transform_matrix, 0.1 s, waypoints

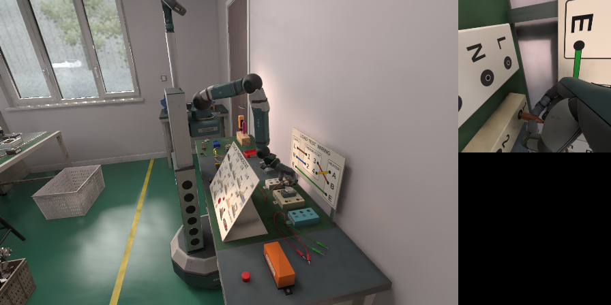R 402 -447 852, -10 -68 -73, 99 -15 0, 1, tips 18 33 106, 19 56 108, 6 43 74. Base. Camera -171 -1275 1491, 26 88 -40, 95 -30 -4
matrix: 0.105 0.989 -0.100 0.402 0.723 -0.145 -0.675 -0.447 -0.682 -0.002 -0.731 0.852; gripper: 0.001; thumb: 0.018 0.033 0.106; index: 0.019 0.056 0.108; middle: 0.006 0.043 0.074
base: 0.000 0.000 0.000

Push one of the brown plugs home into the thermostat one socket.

matrix: 0.103 0.989 -0.102 0.402 0.728 -0.145 -0.670 -0.447 -0.678 -0.006 -0.735 0.852; gripper: 0.000; thumb: 0.020 0.048 0.099; index: 0.022 0.043 0.100; middle: 0.006 0.043 0.071
base: 0.000 0.000 -0.001
